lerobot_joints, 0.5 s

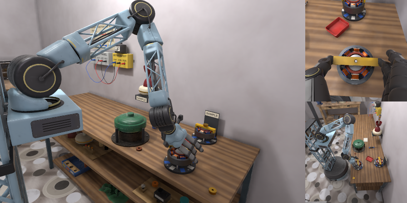R joints -9 59 -40 132 -50 -64 121, 619 -168 100, 61 16 -78, 24 -97 -1, 125, tips 0 -76 176, 30 95 176, 0 72 179, -30 95 176. Torso joints 633. Base. Camera 13 -741 583, 57 77 -29, 81 -59 3
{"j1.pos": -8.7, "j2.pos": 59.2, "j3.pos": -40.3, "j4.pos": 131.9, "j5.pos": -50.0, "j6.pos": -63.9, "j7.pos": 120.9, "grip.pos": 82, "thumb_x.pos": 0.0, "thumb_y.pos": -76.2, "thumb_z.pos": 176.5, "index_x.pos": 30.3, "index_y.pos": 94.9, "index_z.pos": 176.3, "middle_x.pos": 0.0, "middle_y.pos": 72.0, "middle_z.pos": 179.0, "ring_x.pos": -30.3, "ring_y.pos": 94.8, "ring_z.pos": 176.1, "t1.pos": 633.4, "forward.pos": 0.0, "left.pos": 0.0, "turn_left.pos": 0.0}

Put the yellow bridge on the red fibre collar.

{"j1.pos": -8.5, "j2.pos": 60.3, "j3.pos": -39.8, "j4.pos": 131.5, "j5.pos": -49.1, "j6.pos": -64.3, "j7.pos": 120.5, "grip.pos": 83, "thumb_x.pos": 0.0, "thumb_y.pos": -77.3, "thumb_z.pos": 176.4, "index_x.pos": 30.3, "index_y.pos": 94.8, "index_z.pos": 176.3, "middle_x.pos": 0.0, "middle_y.pos": 72.5, "middle_z.pos": 178.7, "ring_x.pos": -30.3, "ring_y.pos": 95.3, "ring_z.pos": 175.8, "t1.pos": 633.2, "forward.pos": 0.0, "left.pos": 0.0, "turn_left.pos": 0.0}
